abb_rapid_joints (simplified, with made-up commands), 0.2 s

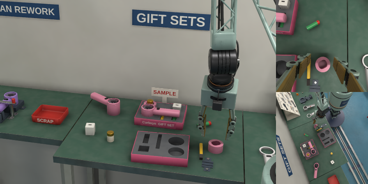R joints 59 44 144 23 -24 13, 264 -496 76, -1 -29 -96, -100 6 -1, 78. Torso joints 191. Base. Camera 283 893 890, 18 -88 -43, -98 -21 1
MoveAbsJ [59.1,44.4,143.8,22.8,-24.2,12.6], v10, fine, tool0;
g_MoveTo 77.9;
Set_torso [190.7];
Set_base [0.0,0.0,0.0];

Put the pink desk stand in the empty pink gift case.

MoveAbsJ [57.1,44.4,143.3,33.7,-22.6,14.8], v300, fine, tool0;
Set_base [-0.1,0.0,0.0];
